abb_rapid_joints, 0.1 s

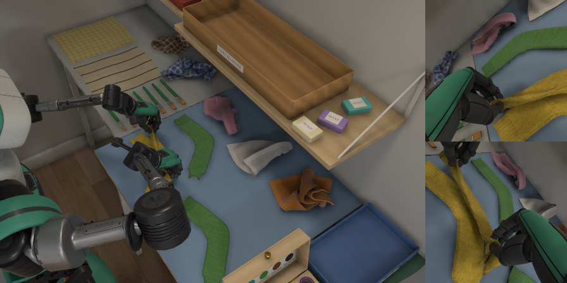R joints -62 147 57 119 51 -53 85, 480 -28 58, 0 -1 -100, 95 32 -1, 0, tips 15 45 122, 20 58 125, 4 56 124, -12 52 122, -27 54 109. L joints 43 40 -38 115 28 -85 45, 537 164 57, 0 0 -100, -100 -2 0, 0, tips 17 -44 122, 21 -59 125, 4 -57 124, -12 -53 122, -27 -55 109. Torso joints 201. Base. Camera 145 -751 1092, 39 54 -75, 82 -58 1
T_ROB_R: MoveAbsJ [-61.8,147.0,57.3,118.9,51.2,-52.7,84.7], vmax, fine, tool0;
T_ROB_R: g_MoveTo 0.0;
T_ROB_R: Set_thumb [15.4,45.1,121.9];
T_ROB_R: Set_index [20.4,57.8,125.4];
T_ROB_R: Set_middle [4.2,56.1,124.1];
T_ROB_R: Set_ring [-12.0,52.4,121.8];
T_ROB_R: Set_little [-27.2,53.9,108.9];
T_ROB_L: MoveAbsJ [43.4,40.2,-38.2,114.9,27.6,-85.4,45.4], vmax, fine, tool0;
T_ROB_L: g_MoveTo 0.0;
T_ROB_L: Set_thumb [16.6,-43.6,122.4];
T_ROB_L: Set_index [21.3,-58.8,125.1];
T_ROB_L: Set_middle [3.7,-57.0,124.3];
T_ROB_L: Set_ring [-12.2,-53.4,121.5];
T_ROB_L: Set_little [-27.3,-55.3,109.4];
Set_torso [200.9];
Set_base [0.0,0.0,0.0];

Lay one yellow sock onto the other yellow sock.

T_ROB_R: MoveAbsJ [-58.1,146.7,57.1,120.8,52.7,-53.4,85.0], vmax, fine, tool0;
T_ROB_R: Set_thumb [17.7,58.1,116.0];
T_ROB_R: Set_index [19.9,44.8,120.4];
T_ROB_R: Set_middle [4.4,52.3,122.3];
T_ROB_R: Set_ring [-12.1,53.1,121.8];
T_ROB_R: Set_little [-28.0,54.1,108.9];
T_ROB_L: MoveAbsJ [41.1,36.7,-32.7,117.4,24.6,-89.0,42.0], vmax, fine, tool0;
T_ROB_L: Set_thumb [17.8,-57.9,116.1];
T_ROB_L: Set_index [20.5,-47.9,121.1];
T_ROB_L: Set_middle [4.0,-52.9,122.4];
T_ROB_L: Set_ring [-12.2,-53.4,121.6];
T_ROB_L: Set_little [-27.2,-56.0,109.4];
Set_torso [175.9];
